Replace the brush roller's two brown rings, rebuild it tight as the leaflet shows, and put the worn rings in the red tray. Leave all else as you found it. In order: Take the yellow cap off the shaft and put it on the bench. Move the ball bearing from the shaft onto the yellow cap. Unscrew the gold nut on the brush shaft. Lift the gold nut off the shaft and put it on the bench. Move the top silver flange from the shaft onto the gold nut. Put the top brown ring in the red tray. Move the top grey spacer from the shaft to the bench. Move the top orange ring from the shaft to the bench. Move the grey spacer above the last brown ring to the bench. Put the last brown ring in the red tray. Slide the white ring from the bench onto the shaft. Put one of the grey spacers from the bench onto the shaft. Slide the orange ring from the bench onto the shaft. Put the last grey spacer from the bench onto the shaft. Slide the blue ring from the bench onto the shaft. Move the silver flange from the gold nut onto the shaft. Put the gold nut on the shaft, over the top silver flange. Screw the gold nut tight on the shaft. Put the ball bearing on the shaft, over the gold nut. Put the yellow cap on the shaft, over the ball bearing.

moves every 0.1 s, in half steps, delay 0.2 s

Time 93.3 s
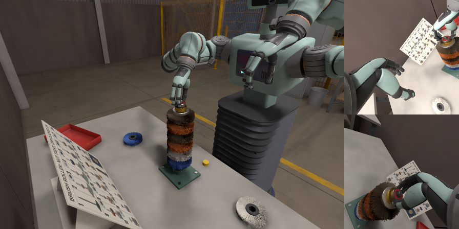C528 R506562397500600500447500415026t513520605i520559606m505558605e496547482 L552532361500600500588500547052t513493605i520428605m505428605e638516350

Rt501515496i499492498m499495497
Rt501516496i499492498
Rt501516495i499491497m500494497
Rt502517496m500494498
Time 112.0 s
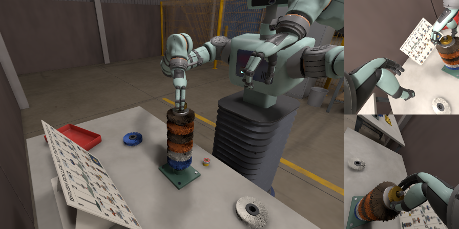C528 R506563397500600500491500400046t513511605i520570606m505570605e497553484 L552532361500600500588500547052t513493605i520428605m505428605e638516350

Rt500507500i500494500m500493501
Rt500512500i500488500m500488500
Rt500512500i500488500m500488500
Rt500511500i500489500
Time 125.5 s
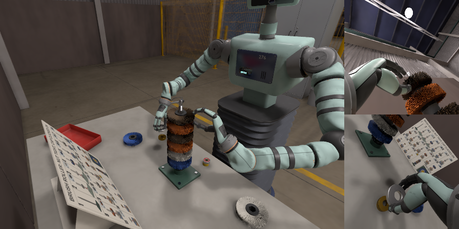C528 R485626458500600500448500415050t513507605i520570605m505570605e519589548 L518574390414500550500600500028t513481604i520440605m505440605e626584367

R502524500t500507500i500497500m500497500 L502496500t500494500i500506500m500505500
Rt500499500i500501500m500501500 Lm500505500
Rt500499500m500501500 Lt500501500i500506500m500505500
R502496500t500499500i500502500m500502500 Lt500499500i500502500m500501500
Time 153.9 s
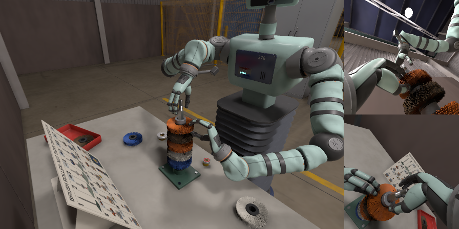C528 R506568397500600500433500426052t513507605i520572606m506572605e497552479 L516584391414500550500600500018t513477604i520446605m506446605e622588371

hold
L502478502
L502458502
L502452500
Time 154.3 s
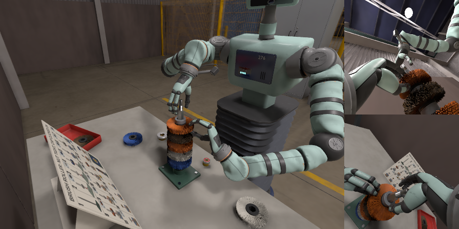C528 R506568397500600500433500426052t513507605i520572606m506572605e497552479 L516583391414500550500600500017t513476604i520446605m505446605e622588371

L502456500
L503470503
hold
hold
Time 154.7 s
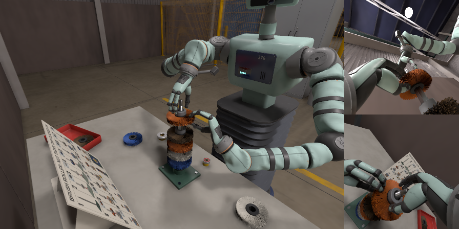C528 R506568397500600500433500426052t513507605i520572606m506572605e497552479 L516575391414500550500600500017t513476604i520446605m505446605e624585368

hold
Rt500502500i500498500m500497500
Rt500508500i500493500m500491500
Rt500512500i500489500m500488500
Rt500511500i500489500m500488500
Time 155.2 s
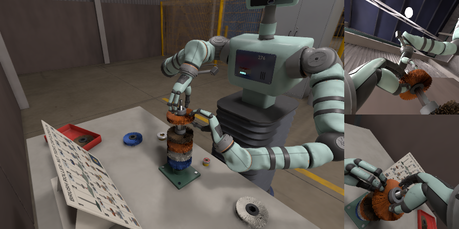C528 R506568397500600500433500426051t513508605i520571606m506571605e497552479 L516574391414500550500600500017t513477604i519447605m505447605e624585368

Rt500509500i500494500m500495500
Rt500504499i500498499m500498499
Rt501514497i499494498m500494497
Rt502523494i499489497m499489496
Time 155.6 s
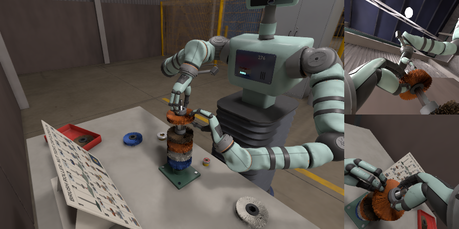C528 R506568397500600500433500426034t513515605i520562606m506562606e497551479 L516574391414500550500600500017t513477604i519447605m505447605e624585368

Rt502525493i499488497m499488496
Rt502525492i499486497m499487496
Rm500487496
Ri498486497
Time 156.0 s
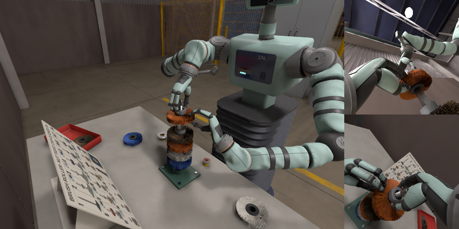C528 R506568397500600500433500426032t513517605i520562605m505561605e497552479 L516574391414500550500600500017t513477604i519447605m505447605e624585368

hold
R502492502
R502466502
R502438502
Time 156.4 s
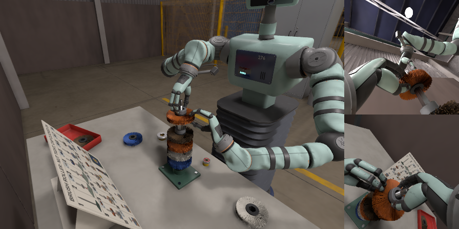C528 R506568397500600500433500426032t512516604i520561605m505561605e497552479 L516574391414500550500600500017t513477604i519447605m505447605e624585368

R503426505
R502432511
R497462538
R493498568e474512553
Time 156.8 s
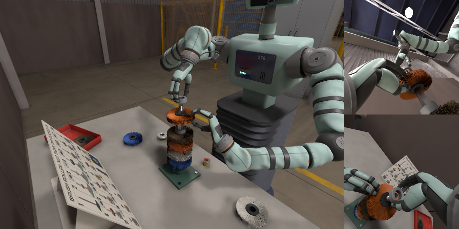C528 R506556397500600500433500426032t512516604i520561605m505561605e496544477 L517574391414500550500600500017t513477604i519447605m505447605e624585368

R490536588498498502500 L502496502t501477492m500510496
R491566596498494502500
R494588591498492502500
R499600578498490502500e509600594
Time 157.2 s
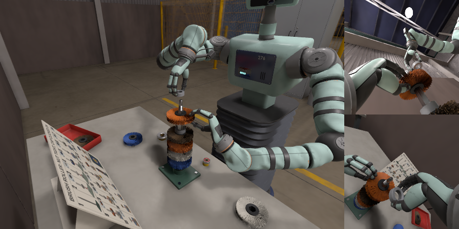C528 R504558412499600498434498425032t512516604i520561605m505561605e491545488 L516574391414500550500600500017t512477604i520447605m505446605e624585368

R503610566500488500500e525602588
R506612557504486499500e534592586
R507614551504486499500e539578581
R507616549504490499500
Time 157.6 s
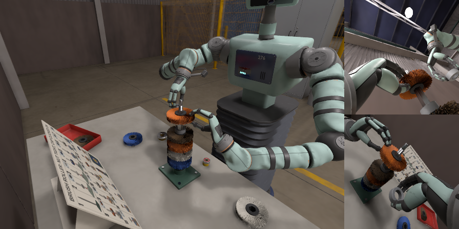C528 R504581428499600497440496420032t512516604i520561605m505561605e492565510 L517574391414500550500600500017t512477604i520447605m506446605e624585368

R508616547504492499500
R507616543502492498500
R508618539
R507616534
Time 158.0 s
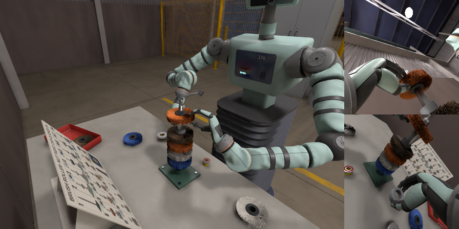C528 R505607438500600500447500415032t512516604i520561605m505561605e501580527 L517574391414500550500600500017t512477604i520447605m506446605e624585368

R505600524 Lt503477492
R504580511
R503564505
R502546502t502519496i499490498m500491497
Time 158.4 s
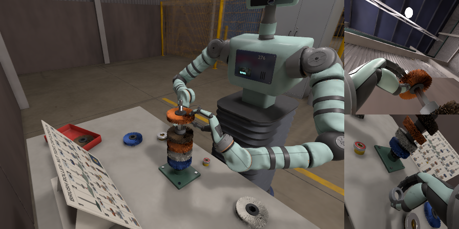C528 R506632444500600500448500415032t512516604i520561605m505561605e511588538 L517574391414500550500600500017t512477604i520447605m506446605e624585368

R502524500t501507499i500497499m500497499
Rt500499500i500501500m500501500
Rt500499500i500502500
Rt500499500i500502500m500502500
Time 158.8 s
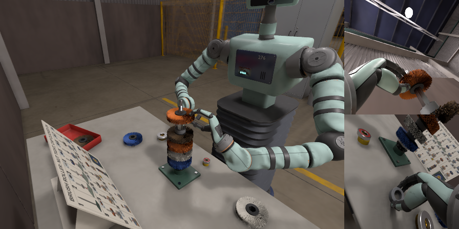C528 R506640444500600500448500415034t513515604i520562605m505561605e515591539 L517574391414500550500600500017t512477604i520447605m506446605e624585368

Rt500499500i500502500m500502500
Rt500495500i500505500m500506500
Ri500505500m500506500
hold
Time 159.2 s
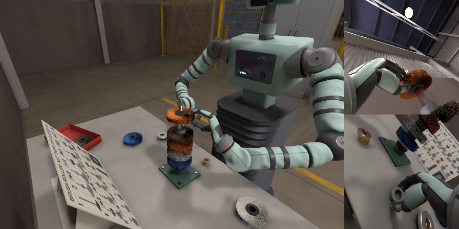C528 R506640444500600500448500415038t512513604i520564605m505564605e515591539 L516574391414500550500600500017t512477604i520447605m506446605e624585368

Rt500499500
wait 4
R500498500
hold
hold
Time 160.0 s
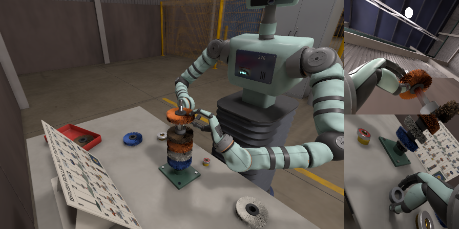C528 R506640444500600500448500415047t512509604i520569605m505569605e515591539 L517574391414500550500600500017t512477604i520447605m506446605e624585368

hold
R502468500 L502470500
R500434500t500501500 L502444500
R490408498500502500500 L503424503
R481392494500504500500e455462482 L503418503
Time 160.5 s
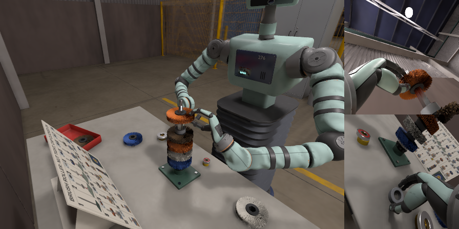C528 R506638444500600499448500415047t512509604i520569605m505569605e514590539 L516572390414500550500600500017t512477604i520447605m506446605e624585367

R470384487502504500500e447452472 L502424500t504476491
R461384481502506500500e447448463 L502440500
R456384476500506500500 L502464500
R456384476500506500500
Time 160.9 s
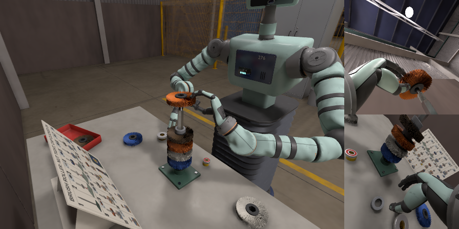C528 R502616443500600500446500416046t512510604i520569605m505569605e505583536 L516556391414500550500600500017t513477604i520447605m506446605e625580363

R457384472500506500500
R458384470500506500500
R462382467500508500500 L502496500
R465384463500508500500
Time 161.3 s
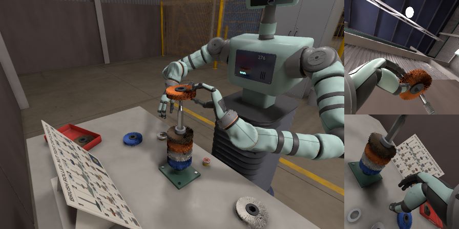C528 R492591437500600500442500419046t512510604i520569605m505569605e494569527 L516552391414500550500600500017t513476604i520447605m506446605e625578362

R468384462500508500500
R470384458500510502500e484428435
R475386455500512502500e491428430
R482386451500512500500e498424428
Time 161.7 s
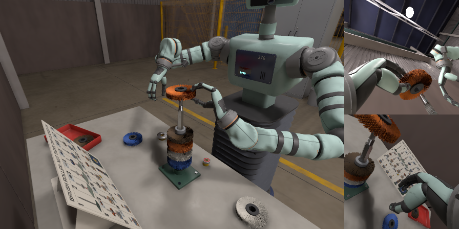C528 R484569430500600500438500421046t512510604i520569605m505569605e487552515 L516552391414500550500600500017t513476604i520447605m506446605e625578362

R492388445498512502500
R504396437498514502500 Lt502477491
R521422435500514502500
R539456435500514502500
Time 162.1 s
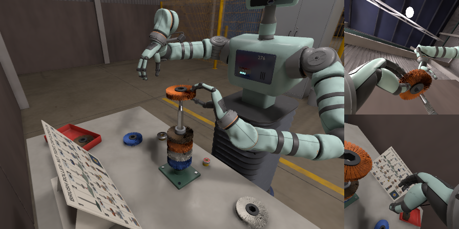C528 R479542418500600500431500428046t512510604i520569605m505569605e487534499 L516552390414500550500600500017t513476604i520447605m506446605e625578362

R556502441498512502500
R569542448498510502500e523516446
R569562456498508502500
R562560463
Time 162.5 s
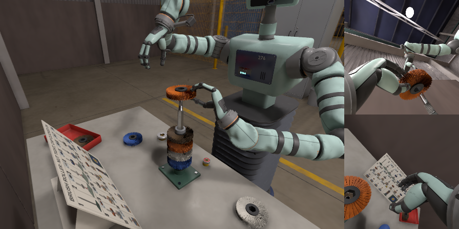C528 R486532403500600500424500436046t512510604i520569605m505569605e492523484 L517552390414500550500600500017t513476604i520447605m506446605e625578362

R542532468500502500500
R524502475
R511492486
hold
